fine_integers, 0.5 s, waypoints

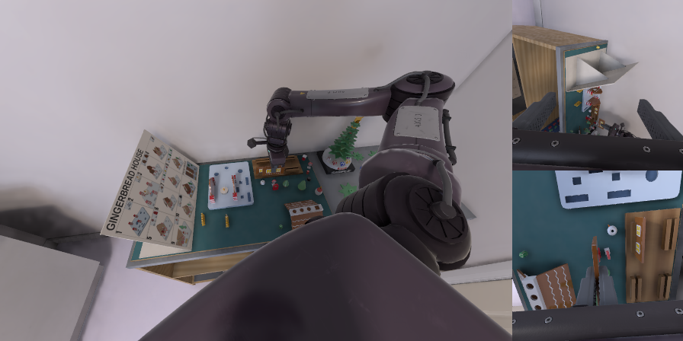R 411 -369 170, 0 0 -100, 86 -51 0, 4. L 262 439 365, 66 -56 -50, 45 -23 86, 110. Base. Head -38 52. Camera 111 -46 715, 48 -38 -79, -61 -79 0
41109,-36917,17000,27263,15591,7,401,26232,43862,36500,18751,10051,4514,11000,0,0,0,-6617,9075

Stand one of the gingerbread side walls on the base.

47408,-18490,18909,27300,15626,23,1,26242,43973,36452,18743,10045,4521,11000,-3,-1,1,-6614,9074
